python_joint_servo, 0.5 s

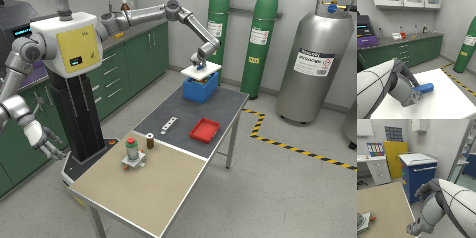R joints 0 43 26 119 -128 80 -136, 523 -400 231, 26 46 -85, 87 -50 0, 74, tips 11 6 134, 25 96 136, 7 97 135, -11 44 71. L joints 86 75 -115 70 -87 101 15, 494 623 223, 1 52 -85, 100 -1 0, 4, tips 16 -35 134, 17 -63 135, 7 -48 68, -11 -47 60. Torso joints 752. Base. Camera 1361 -662 937, -51 62 -60, 77 64 0
right.servo_j([-0.004, 0.743, 0.456, 2.081, -2.234, 1.405, -2.366])
right.gripper.move(0.074)
right.move_thumb(0.011, 0.006, 0.134)
right.move_index(0.025, 0.096, 0.136)
right.move_middle(0.007, 0.097, 0.135)
right.move_ring(-0.011, 0.044, 0.071)
left.servo_j([1.498, 1.316, -2.002, 1.227, -1.523, 1.769, 0.268])
left.gripper.move(0.004)
left.move_thumb(0.016, -0.035, 0.134)
left.move_index(0.017, -0.063, 0.135)
left.move_middle(0.007, -0.048, 0.068)
left.move_ring(-0.011, -0.047, 0.060)
torso.move(0.752)
base.move(0.000, 0.000, 0.000)

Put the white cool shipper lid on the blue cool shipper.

right.servo_j([-0.007, 0.742, 0.456, 2.081, -2.234, 1.403, -2.367])
right.move_thumb(0.012, 0.006, 0.134)
left.servo_j([1.378, 1.254, -1.999, 1.020, -1.404, 1.747, 0.306])
left.gripper.move(0.000)
left.move_thumb(0.020, -0.069, 0.119)
left.move_index(0.024, -0.029, 0.117)
left.move_ring(-0.011, -0.046, 0.060)
torso.move(0.753)
